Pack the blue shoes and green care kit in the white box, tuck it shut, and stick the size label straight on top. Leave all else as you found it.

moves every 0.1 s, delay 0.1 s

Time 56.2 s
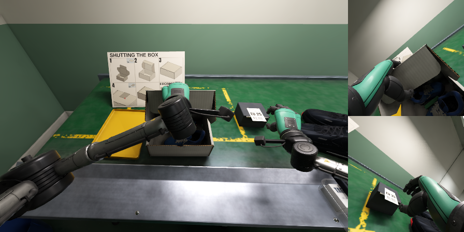C542 R596600353520568570519427566035t515522624i521572625m504572625r487573622l472574609e623556235 L504577344499587549497549413047t516476624i521415625m504414625r487412622l472413608e425579287 E502535

Lt501486496i500514499m500508499r500503500l500502500
Lt500499501i500509499m500504500l500499500
L499500499500500499500t499505503i500507500
Lt499507503i500504500m500501500r500501500l500499500
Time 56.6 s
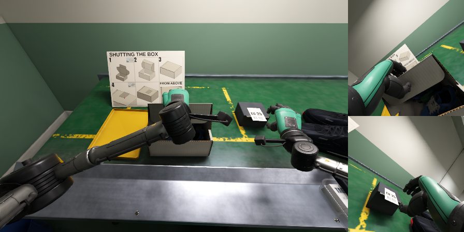C542 R596600353520568570519427566035t515522624i521572625m504572625r487573622l472574609e623556234 L504579344501588548498548412028t516465621i521423625m504422625r487416622l473416609e425581285 E502535

Lt499506502i500502500m500499500l500499500
L500500501t499506501i500501500
Li500499500
Lt500503500m500499500l500499500
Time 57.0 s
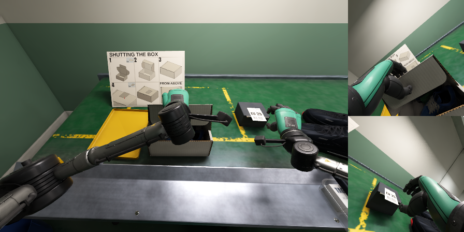C542 R596600353520568570519427566035t515522624i521572625m504572625r487573622l472574609e623556234 L504579344501588548498548412035t515473624i521423625m504421625r487417622l473414609e425581285 E502535

Lt500502500i500499500
hold
Ll500499500
Lt500509501i500501500m500502501r500506500l500503500
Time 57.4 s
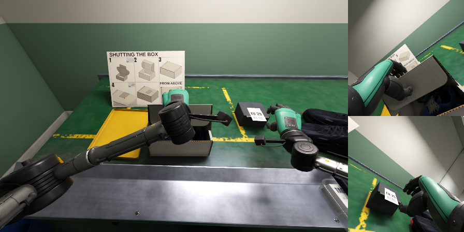C542 R596600353520568570519427566035t515522624i521572625m504572625r487573622l472574609e623556234 L504579344501588548498548412039t515475624i521422625m504421625r487417622l473413609e425581285 E502535

Lt501513501i500498500m500500501r500504500l500505500
Lt501513500
Lt501509500i500498500m500499500
hold
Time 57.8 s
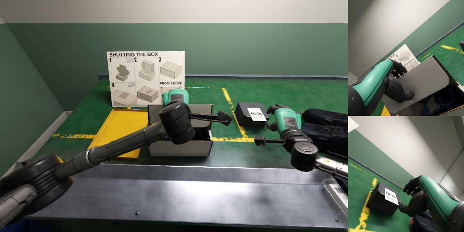C542 R596600353520568570519427566035t515522624i521572625m504572625r487573622l472574609e623556234 L504579344501588548498548412052t515488624i521421625m504421626r487421622l473418609e425581285 E502535

hold
Lt500499500
L500502499501500500500t500499500i500501500m500501500r500502500l500502500
L499509496506500500500t500493500i500503500m500502500r500506500l500506500
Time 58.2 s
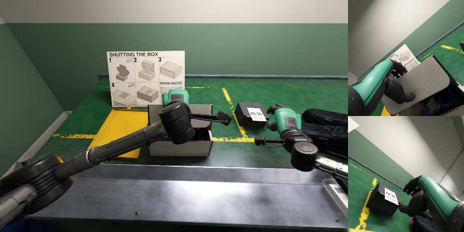C542 R596600353520568570519427566035t515522624i521572625m504572625r487573622l472574609e623556234 L504579344501588548498548412055t515491624i521421625m504421626r487421622l473418609e425581285 E502535

L499517492512500500500t500491500i500504500
L499522491515500499500t500491500m500503500r500502500l500504500
L500523491515500499500i500504499m500503499l500503500e488508487
L500524492514500500500t500492499i500504499m500504499r500502500
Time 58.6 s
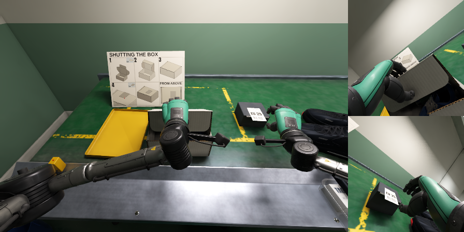C542 R596600353520568570519427566035t515522624i521572625m504572625r487573622l472574609e623556234 L504585342502578563499563422049t515487624i521423625m504422626r487424622l473424609e421584281 E502535

L500523494512500500500i500505499l499502500
L500521494507500500500i500504500
L500517494r500502499
L500511497r500502499l500501500
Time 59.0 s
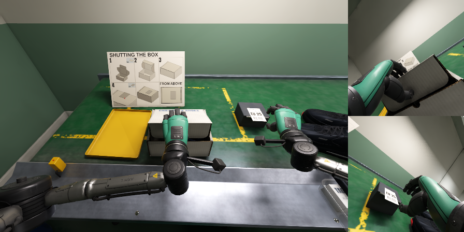C542 R596600353520568570519427566035t515522624i521572625m504572625r487573622l472574609e623556234 L504593339501568573500573432044t515484624i521425625m504425625r487425622l472426609e418587276 E502535

L500505500
Lt500494500i500504500m500504500l500502500
hold
hold
Lm500502500
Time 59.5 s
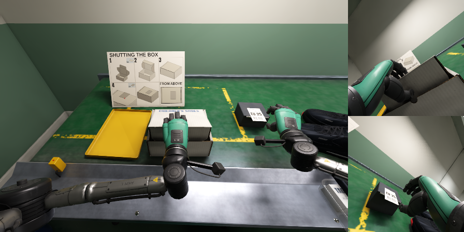C542 R596600353520568570519427566035t515522624i521572625m504572625r487573622l472574609e623556234 L504594338501568573500573432043t515483624i521426625m504426625r487426621l472428609e418588275 E502535

L500501500498500500500t500496500i500502500m500501500r500500501
L500499498492500500500t500499500i500501500r500499500
L500497496485500500500t500501500i500499500m500500499
L500495494482500500500t500501500m500499500l500498500e505497507
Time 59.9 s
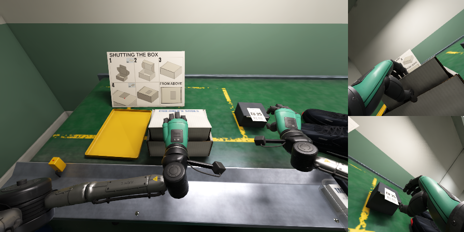C542 R596600353520568570519427566035t515522624i521572625m504572625r487573622l472574609e623556234 L504595338501571570499570429043t515483625i521426625m504425625r487426622l472428609e418588275 E502535

L500496492482500500500i500501500m500501500l500499500e506497507
L500502492485500500500t500501500i500501500m500501500r500499500l500498500e505500503
L500509491490500500500t500503500i500499500m500499500r500497500l500497500e503502498
L500519491496500500500t500508500i500491500m500492499r500490500l500488500e498505494
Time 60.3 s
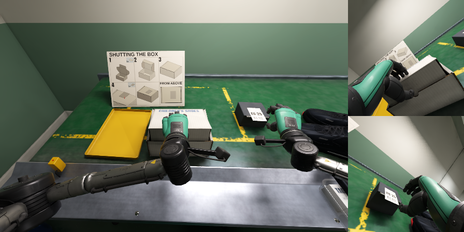C542 R596600353520568570519427566035t515522624i521572625m504572625r487573622l472574609e623556234 L504594334501587550499550413047t515485625i521424626m504423626r487425621l472427609e420587277 E502535

L500525491501500500500t500509500i500487499m500488499r500488500l500485500
L500526493502500500500i500487499m501489499
L500523496503500500500t500503500i500491499m501492500
L500519497i500497500l500499500
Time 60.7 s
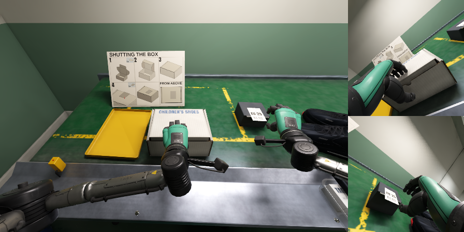C542 R596600353520568570519427566035t515522624i521572625m504572625r487573622l472574609e623556234 L504603330501587549499549413067t515493625i521411625m504411625r487414621l472412609e419590274 E502535

L500514498i500503501m501500500
L500509499i500505501m500502500
L500502499m500504500
L500490499i500505500m500506501
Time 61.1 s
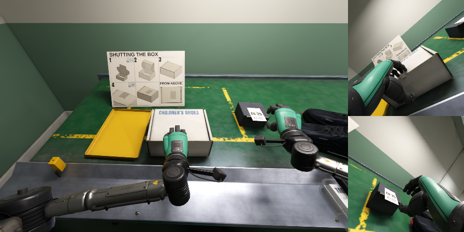C542 R596600353520568570519427566035t515522624i521572625m504572625r487573622l472574609e623556234 L504609330501586551499551414072t515494625i521408625m504406624r487413621l472411609e418592272 E502535

L500477499i500506500m500507501r500499501e501494508
L500468499e503492511
L500468498i500500501e504493510
L500468498i500499500e506494509
